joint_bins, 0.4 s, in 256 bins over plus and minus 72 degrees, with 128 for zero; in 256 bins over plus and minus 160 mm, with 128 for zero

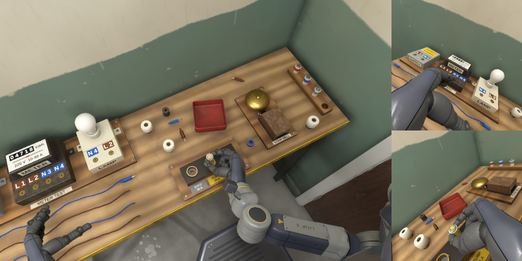R joints 0 -15 -53 103 -72 -68 143, 398 -4 95, 73 42 -53, 49 -87 -1, 6, tips 15 33 124, 15 63 125, 7 45 63, -10 42 56, -22 42 51. L joints -58 -8 117 110 61 -78 12, 401 402 171, 56 -60 -57, -73 -69 0, 96, tips 15 12 123, 21 -106 124, 4 -106 125, -13 -107 122, -28 -104 102. Torso joints 679. Base. Camera 169 142 854, 39 -17 -90, -45 -89 -2

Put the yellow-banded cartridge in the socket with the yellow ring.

127 126 131 124 126 133 133 0 128 128 128 128 128 128 128 128 128 128 128 128 128 128 128 128 128 128 128 128 128 128 255 128 128 128 128 128 128 128 128 128 128 128 128 128 128 128 128 128 128 128
